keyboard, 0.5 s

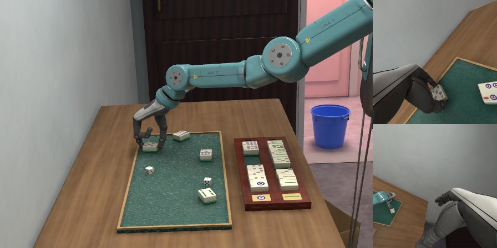R 151 33 1612, 0 100 0, -93 0 36, 96, tips 15 -12 123, 21 106 124, 4 106 125. L -128 593 1468, 0 100 0, 97 0 -22, 24, tips 15 -19 125, 15 -72 126, 6 -43 74. Base. Camera 1424, -2 35 94, 100 5 0

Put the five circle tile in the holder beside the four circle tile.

L> d7 r26 s5 e5 x17 thumb 1 -11 -2 index 1 11 -3 middle 0 0 -3
